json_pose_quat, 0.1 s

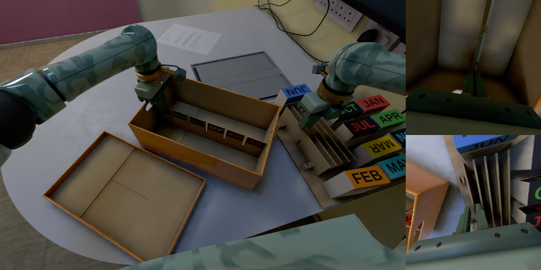R 415 -381 103, 0 1 -100, 9 -100 -1, 13. L 571 32 96, -5 -8 -100, -82 58 -1, 3. Base. Head -11 57. Camera 162 -14 543, 53 -11 -84, -20 -98 0
{"right": {"position": [0.415, -0.381, 0.103], "rotation": [0.004, -0.999, -0.046, 0.001], "gripper": 0.013}, "left": {"position": [0.571, 0.032, 0.096], "rotation": [0.042, 0.459, -0.887, 0.025], "gripper": 0.003}, "base": [0.000, 0.000, 0.000], "head": [-0.199, 1.001]}

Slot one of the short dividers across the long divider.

{"right": {"position": [0.414, -0.380, 0.099]}, "left": {"rotation": [0.042, 0.459, -0.887, 0.026], "gripper": 0.000}}
